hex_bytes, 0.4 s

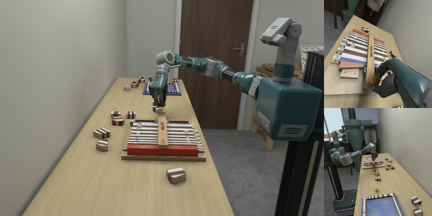R 12 380 1217, 9 100 -2, -40 1 -92, 22, tips 16 27 125, 24 65 125, 6 63 125, -10 43 56, -22 41 50. Base. Camera 1316, 1 32 95, 100 -3 0

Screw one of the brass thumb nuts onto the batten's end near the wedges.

7FC7FA7E980E80A789ED8800800800800800800800800800800800800800800800800800800
